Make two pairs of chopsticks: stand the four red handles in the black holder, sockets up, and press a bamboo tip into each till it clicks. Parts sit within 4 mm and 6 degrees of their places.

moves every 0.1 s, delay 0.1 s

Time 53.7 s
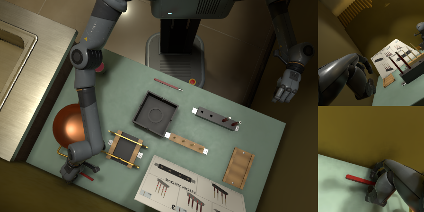C580 R411789226503600498427501432010t517528607i526565609m506544575r487540567e434720332 L616754298467564431527577558004t517469607i525440609m506456575r487459567e611735424

hold
Rt500503500i500495500
Rt500502500i500495500
Ri500495500
Rt500502500i500495500
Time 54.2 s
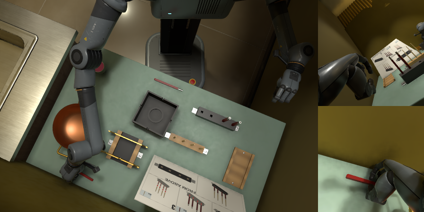C580 R411789226503600498427501432002t517532608i525558609m506544575r487540567e434720332 L616754298467564430527577558004t517469607i525440609m506456575r487459567e611735424

Rt500503500i500495500
Rt500503500i500495500
Rt500500499i500499499
Rt501503498i500498497m500500498r500500498
Rt501505497i500496496m500500497r500500497
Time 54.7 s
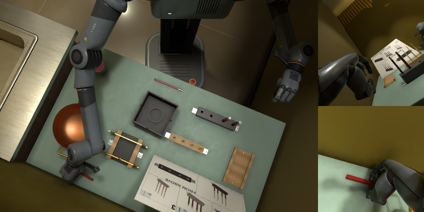C580 R411789226503600498427501432000t517533607i525555608m506544575r487540566e434720332 L616754298467564431527577558004t517469607i525440609m506456575r487459567e611735424

hold
R501499500i500495498m500500497r500500497
R501496500m500500497r500500497
R500492500t501505499m500500497e494495501
R499490501i500495498m500500497r500500497
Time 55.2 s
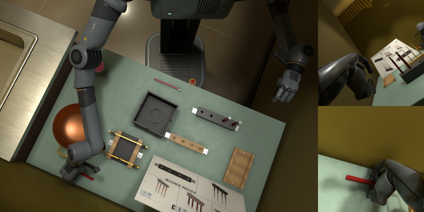C580 R411787226503600498427501432000t517534606i525554608m506544570r487540562e433719332 L616754298467564431528577558004t517469607i525440609m506456575r487459567e611735424

R499489500
R500489500t501505498i500494497m500500497r500500497
R500489500
R500491500t501506498m500500497r500501498
R500495500
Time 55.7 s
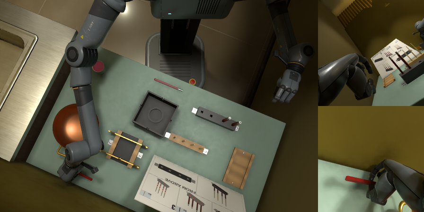C580 R411782226503600498427501432000t517534607i525554609m506544566r487540558e431718333 L616754298467564431528577558004t517469607i525440609m506456575r487459567e611735424

R500498500
Rm500501498r500501499
hold
hold
R504489499499497502500
R508476499498494504500
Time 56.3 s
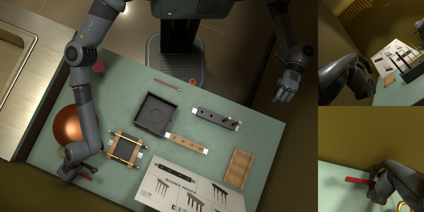C580 R411780225502600498428500431000t517535607i525554609m506545563r487542557e429717334 L616754297467564431528577558004t517469607i525440609m506456575r487459567e611735424

R512465499497492505500
R516459500496490507500
R520455501495488509500e481488513
R524456504494487510500
R527461507494486510500
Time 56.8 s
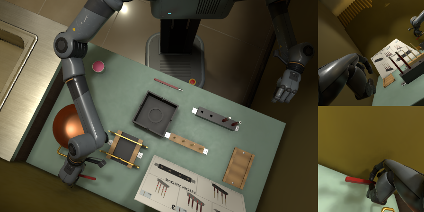C580 R421758225489599488444484419000t517535607i525554609m506545563r487542557e420712341 L616754298467564431527577558004t517469607i525440609m506456575r487459567e611735424

R529467510494486510500
R531473513493487510500
R533477514493487510500
R536482516493487511500e492496511
R537487518493488511500e493498511
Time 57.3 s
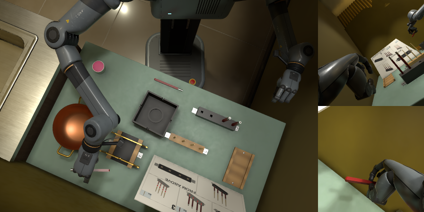C580 R438743232474592470471464411000t517535607i525554609m506545563r487542557e414710348 L616754298467564431528577558004t517469607i525440609m506456575r487459567e611735424

R539491520493488511500e496502510
R540494522493489512500e498504509
R542497523492489512500e500506507
R543501523492489512500e502509505
R544504524493489512500e505511502
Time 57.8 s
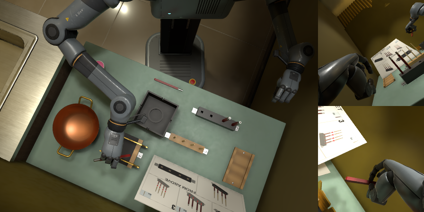C580 R460739243463579451501447415000t517535607i525554609m506545563r487542557e413712352 L616754298467564431527577558004t517469607i525440609m506456575r487459567e611735424

R545506525493489512500e507513500
R545507525493490513500e509515498
R546508524493490513500e512516496
R546509523493490512500e515516494
R546511524493491512500e517517493
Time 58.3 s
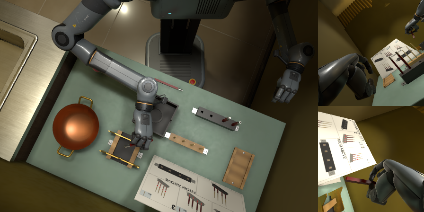C580 R484743256458562433530440426000t517535607i525554609m506545563r487542557e419720351 L616754298467564431528577558004t517469607i525440609m506456575r487459567e611735424

R546512523494491513500e519518492
R546512522494491513500e521517491
R547511521494491512500e523516489
R547511521494492512500e525516489
R547511520495492513500t502505499i499493496r500501500e527515489
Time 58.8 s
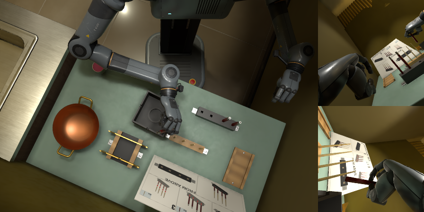C580 R510748268457542420555442440000t517535607i525554609m506545563r487542557e431730346 L616754298467564431528577558004t517469607i525440609m506456575r487459567e611735424

R547510519495492513500e528513489
R547510518495492513500e530512489
R548509518495492513500e531511489
R549508517495492513500e532510489
R548506515496492513500e533508490
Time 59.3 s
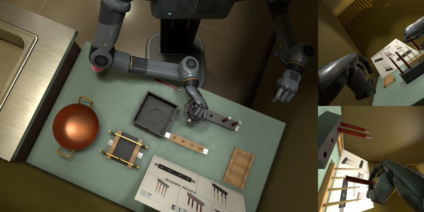C580 R537752278461522411576453455000t517534607i525554609m506545563r486543557e449737340 L616754298467564431527577558004t517469607i525440609m506456575r487459567e611735424

R544505513496493512500e531505492
R538504511497494511500
R528503508498495508500
R518501504499496505500
R509500502
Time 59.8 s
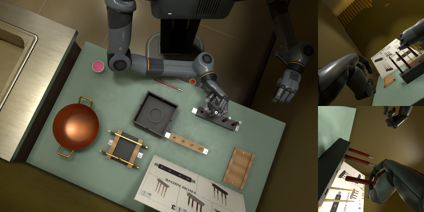C580 R555754283467510406588466466000t517534607i525554609m506545563r486543557e462739337 L616754298467564431527577558004t517469607i525440609m506456575r487459567e611735424

hold
hold
R500500500
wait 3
R500504501499499500500
R501508501497499500500
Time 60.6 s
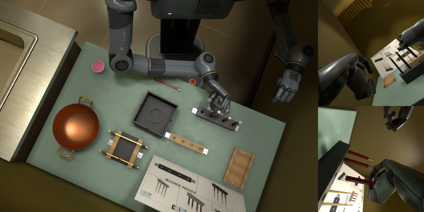C580 R556754283468511406588466466000t517534607i525554609m506545563r486543557e463739337 L616754298467564431527577558004t517469607i525440609m506456575r487459567e611735424

R501509501497499500500
R501508501498499500500
R501507501
R501507500
R500506500
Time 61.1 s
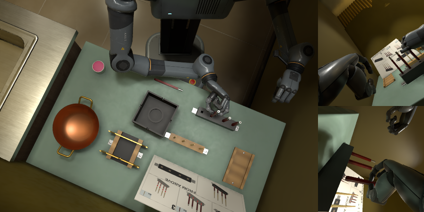C580 R557758284470507405588465469000t517534607i525554609m506545563r486543557e464739338 L616754298467564431527577558004t517469607i525440609m506456575r487459567e611735424

R500505500
R500505500
R500505500
hold
R500501500
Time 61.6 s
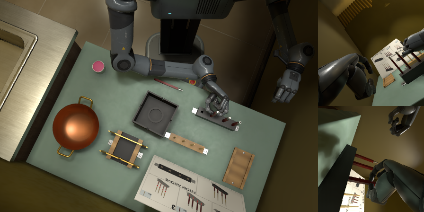C580 R557761284470507405588465469000t517534607i525554609m506545563r486543557e464740338 L616754298467564431528577558004t517469607i525440609m506456575r487459567e611735424

hold
hold
hold
R499505500
R499509500
R500511500
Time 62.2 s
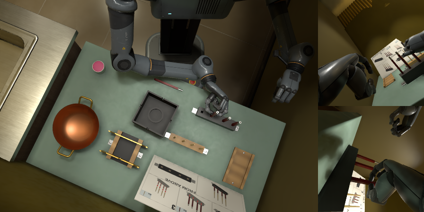C580 R556763284470507405589465469000t517534607i525554609m506545563r486543557e464740338 L616754298467564431527577558004t517469607i525440609m506456575r487459567e611735424

R500512500
R500511500
R499509500t502504499i500495497
R500505500t501501500i500498499
R500502500t500499500i500501500
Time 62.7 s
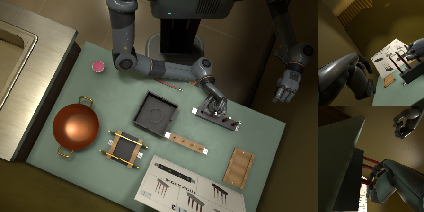C580 R556768284470507405588465469000t517534608i525554609m506545563r486543557e466741340 L616754298467564431528577558004t517469607i525440609m506456575r487459567e611735424

R500501500500500500500i500501500
Rt500498500i500502500
R500500500t500497500i500502500
Rt500496500i500503500
Rt500498500i500504500m500500502r500499501
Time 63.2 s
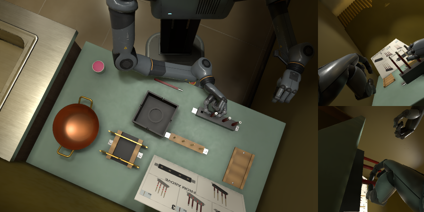C580 R556768284470507405588465469004t517531608i525557609m506545563r486543557e466741340 L616754298467564431527577558004t517469607i525440609m506456575r487459567e611735424

Rt500501500m500500506r500499505
Rm500500507r500497507
Rm500500506r500498507
R499500501m500500505r500499505
R498500501m500499505r500500503
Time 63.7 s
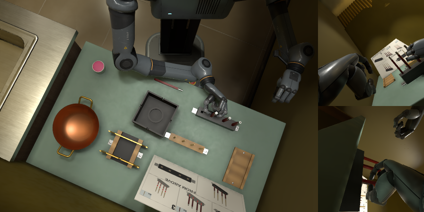C580 R556768284470507405588465469004t517532608i525560609m506545571r487540565e466741340 L616754298467564431527577558004t517469607i525440609m506456575r487459567e611735424

R498500501r500500502
hold
hold
hold
R504497509e503500499
R508494520t500498500i500503500
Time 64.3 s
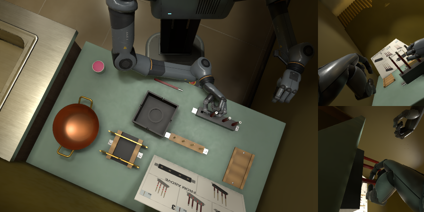C580 R556768284470507405588465469004t517532608i525560609m506544575r487540566e466741340 L616754298467564431527577558004t517469607i525440609m506456575r487459567e611735424

R509492525501499501500t500496500i500505500
R508492524503498502500
R504493518507497503500
R501495512512494505500
R499495509514492506500
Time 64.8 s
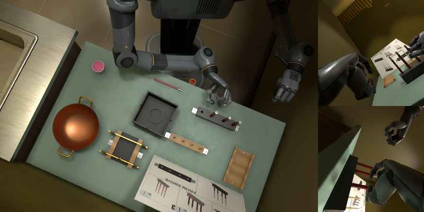C580 R560765295472511405590469470010t517528608i526565609m506544575r487540566e465743342 L616754298467564431527577558004t517469607i525440609m506456575r487459567e611735424

R498494509515492506500
R497495509515491506500e482493496
R496496508516491506500e482491494
R495497507516491507500
R495497507516491506500
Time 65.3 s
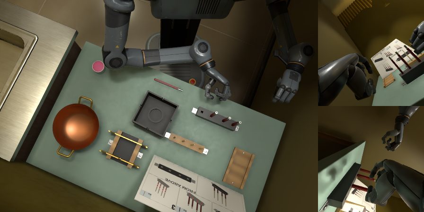C580 R559764300484536408597488479010t517528608i526565609m506544575r487540566e455739341 L616754298467564431527577558004t517469607i525440609m506456575r487459567e611735424

R494498508515491505500
R492498507515491506500
R491500506516490506500
R491500506516490505500
R490501506516490505500
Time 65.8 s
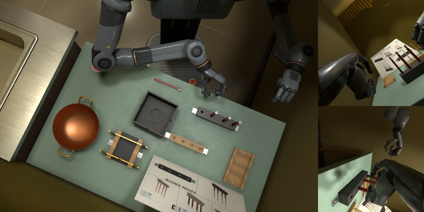C580 R555764305495563422600505497010t517528608i526565609m506544575r487540566e444731336 L616754298467564431527577558004t517469607i525440609m506456575r487459567e611735424

R488502506516490505500
R487502505516490505500
R486503505516490505500
R485504505516489505500e484467485
R484505506515489505500e485465485
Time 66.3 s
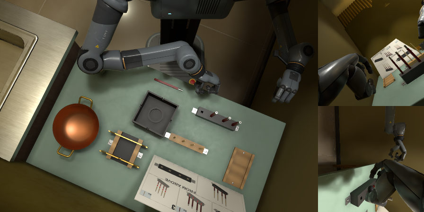C580 R548766308501582443597512519010t517528608i526565609m506544575r487540566e435717329 L616754298467564431527577558004t517469607i525440609m506456575r487459567e611735424

R482505505515489505500e487465487
R481505505515489504500
R480505505515488504500
R479505506515487505500
R477505506515487505500
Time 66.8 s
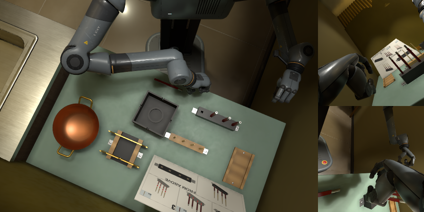C580 R538769312503595468589512543010t517528608i526565609m506544575r487540566e430698323 L616754298467564431528577558004t517469607i525440609m506456575r487459567e611735424

R476505506514487505500
R474505506513487505500
R473504507513486505500
R474502507512487505500
R477501507510488504500
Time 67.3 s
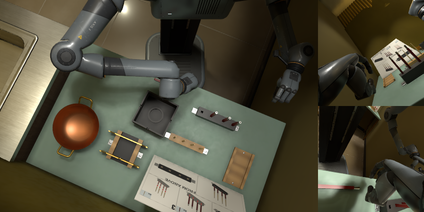C580 R526771316501599490577506564010t517528608i526565609m506544575r487540566e428690322 L616754298467564431527577558004t517469607i525440609m506456575r487459567e611735424

R482502506507491503500
R488502504504494503500
R494501502502496502500
R498500500
hold
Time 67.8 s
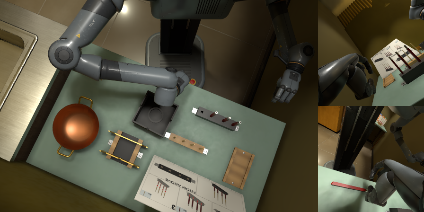C580 R518771320497600501566502575010t517528608i526565609m506544575r487540566e428689322 L616754298467564431528577558004t517469607i525440609m506456575r487459567e611735424

hold
hold
R499511500
R498521500501500500500
R497527500
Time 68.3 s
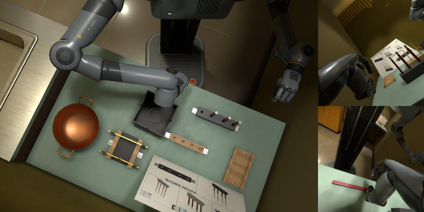C580 R517776319496600501566501575010t517528608i526565609m506544575r487540566e428692322 L616754298467564431527577558004t517469607i525440609m506456575r487459567e611735424

R497529500e505512499
R498525500
R500518500
R500514500
R500511500
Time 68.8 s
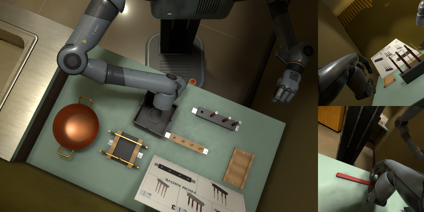C580 R516788319496600502566501575010t517528608i526565609m506544575r487540566e431698322 L616754298467564431528577558004t517469607i525440609m506456575r487459567e611735424

hold
R500502500
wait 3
Rt500502500i500498500
Rt500505500i499495500
hold
Ri499495500
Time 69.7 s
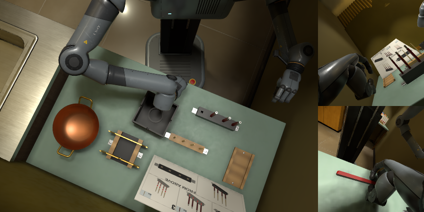C580 R516789319497600502566501576004t517531607i525561608m506544575r487540566e431699322 L616754298467564431527577558004t517469607i525440609m506456575r487459567e611735424

Ri499496501
Ri499496501
Rt500502501i499496501
Rt500503500i499495500
Rt500504500i499495500
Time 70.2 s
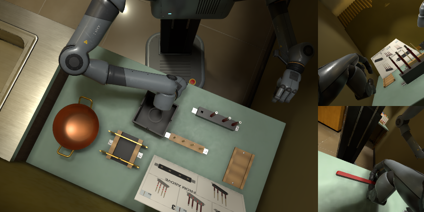C580 R516789320497600502566501576000t517534607i525555609m506544575r487540566e431698322 L616754298467564430527577558004t517469607i525440609m506456575r487459567e611735424

Rt500501499i500499499
Rt501503499i500498498m500500498r500500498
Rt501505497i500496496m500500497r500500497
hold
R499499500t501505498i500494497m500500497r500500497
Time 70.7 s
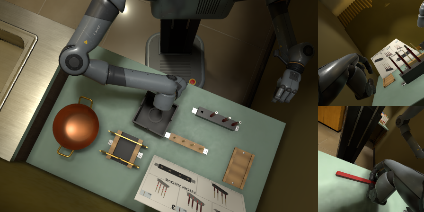C580 R516789319497600502566501576000t517535606i525555608m506544572r487540564e431699322 L616754298467564431527577558004t517469607i525440609m506456575r487459567e611735424

R499496500m500500497r500500497
R500493500t501504499m500500497
R500491500m500500497r500500497
R500489500
R500488500m500500497r500501497
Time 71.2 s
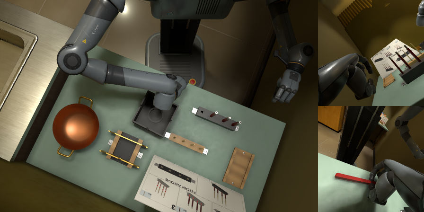C580 R516785319497600502566501575000t517535606i525554608m506544568r487540560e430697322 L616754298467564431528577558004t517469607i525440609m506456575r487459567e611735424

R500490500
R500491500m500500497r500501498
hold
R500498500
Rm500501499r500501499
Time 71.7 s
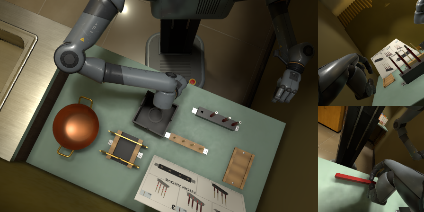C580 R516782319496600502566501575000t517535606i525554608m506544564r487542557e429695322 L616754298467564431528577558004t517469607i525440609m506456575r487459567e611735424

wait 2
R503495496498503498500
R507489491495506496500
R510483487493509494500
R512480483491512492500e489488507
R513477481490513492500
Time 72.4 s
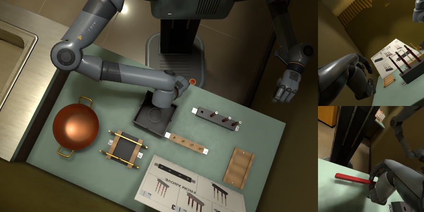C580 R520776315503600494573502568000t517535606i525554608m506545564r486542557e425691325 L616754298467564431527577558004t517469607i525440609m506456575r487459567e611735424

R514475481490514492500
R514475481489514492500
R512474480489514492500
R512474481489514492500
R512474482489514492500
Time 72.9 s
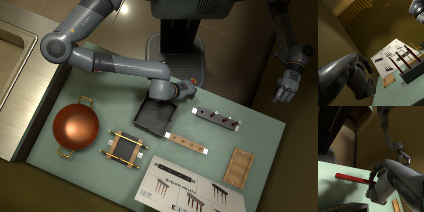C580 R528762303513595472589501546000t517535606i525554608m506545564r486542557e420688329 L616754298467564431527577558004t517469607i525440609m506456575r487459567e611735424

R511473482489514492500
R510473481488514493500
R509473482488514494500
R509474482488515494500
R509475483488515494500
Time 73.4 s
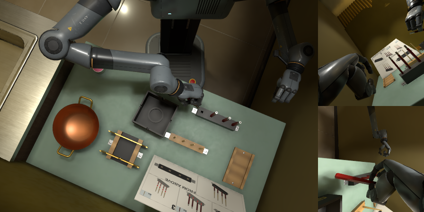C580 R534747292514585449598496521000t517535606i525554608m506545564r486542557e419697333 L616754298467564431528577558004t517469607i525440609m506456575r487459567e611735424

R509475483487514495500
R508476484487514496500
R507477485487515496500
R507479487487515496500
R507482488486514496500
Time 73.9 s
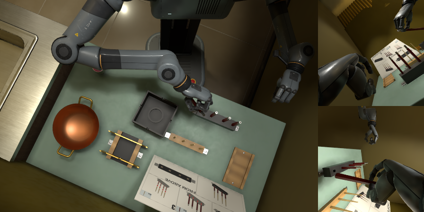C580 R538733283505570429599489496000t517535606i525554608m506545564r486542557e426712333 L616754298467564431528577558004t517469607i525440609m506456575r487459567e611735424

R506486490486514497500
R506489492486514498500
R506495494485513499500
R507499497485513499500
R507507501484512499500
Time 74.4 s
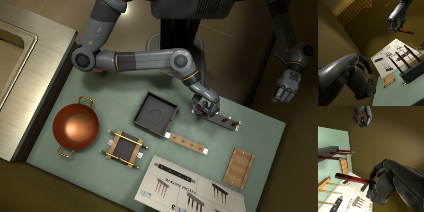C580 R541727278488549414595480475000t517535606i525554608m506545564r486542557e438725333 L616754298467564431528577558004t517469607i525440609m506456575r487459567e611735424

R506514504484511500500e520518505
R506524509483510501500e518517507
R508533514483509501500e519518510
R508539517484506501500e517518511
R507539518487504501500e515515510
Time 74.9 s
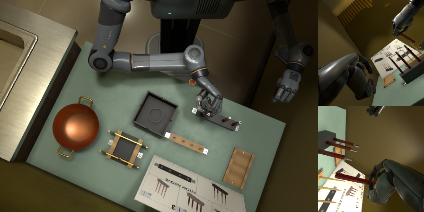C580 R544738283471521407589470465000t517535606i525554608m506545564r486542557e448735338 L616754298467564431528577558004t517469607i525440609m506456575r487459567e611735424

R505530514491503501500
R503519508494502501500
R501510504
R500504502
R500501500500500500500
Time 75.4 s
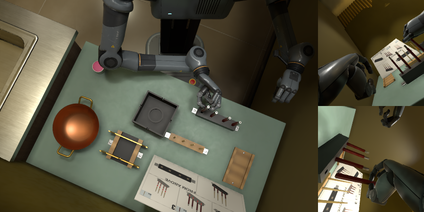C580 R546749288467509406588467466000t517535606i525554608m506545564r486542557e452739341 L616754298467564431528577558004t517469607i525440609m506456575r487459567e611735424

hold
R500500500
hold
hold
R500504500499499500500
R501508500497499499500
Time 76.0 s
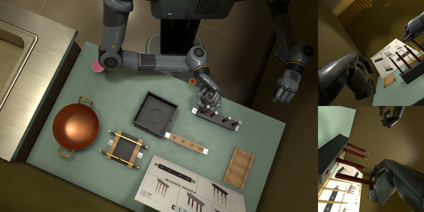C580 R546750288468508406588467467000t517535606i525554608m506545564r486542557e452739341 L616754298467564431527577558004t517469607i525440609m506456575r487459567e611735424

R501509500
R501508500499499500500
R500507500
R500506500
R500506500
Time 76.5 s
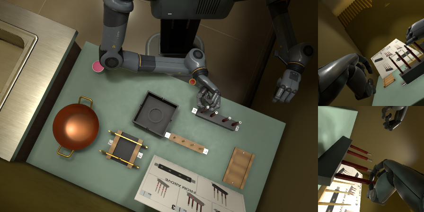C580 R546754288469506405589466469000t517535606i525554608m506545564r486542557e453739341 L616754298467564431527577558004t517469607i525440609m506456575r487459567e611735424

R500505500
R500503500
hold
hold
hold
R499505500
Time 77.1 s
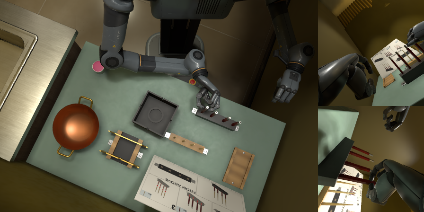C580 R546756288469506405589466469000t517535606i525554608m506545564r486542557e453739341 L616754298467564431528577558004t517469607i525440609m506456575r487459567e611735424

R499510500
R500512500
R500511500
R500510500
R500509500t501503499i500496498
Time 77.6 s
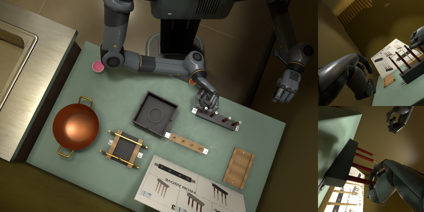C580 R546761288469506405589466469000t517535606i525554608m506545564r486542557e454740342 L616754298467564431528577558004t517469607i525440609m506456575r487459567e611735424

R500506500t500501500i500499499
Rt500499500i500501500
Rt500498500i500501500
Rt500498500i500502500
Rt500497500i500502500
hold
Rt500499500i500503500m500499503r500499502
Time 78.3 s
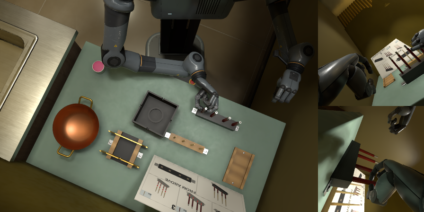C580 R546763288469506405589466469002t516532607i525557609m506545564r486542557e455741342 L616754298467564431527577558004t517469607i525440609m506456575r487459567e611735424

Ri500503500m500500506r500499505
Rt501501501m500500506r500499505
R499500500m500500506r500499506
Rm500500505r500499505
R499500501m500499504r500499504
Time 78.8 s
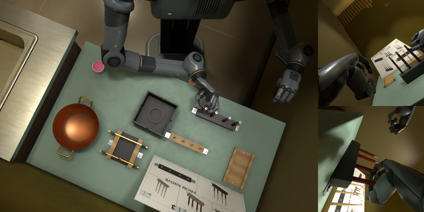C580 R546763288469506405589466469004t517532607i525560609m506544571r487541563e454740342 L616754298467564431527577558004t517469607i525440609m506456575r487459567e611735424

Rm500500503r500500503
hold
hold
Lt501500502i500498503
Lt500506508i501489511m500499511
Lt500522515i502472516m500489531
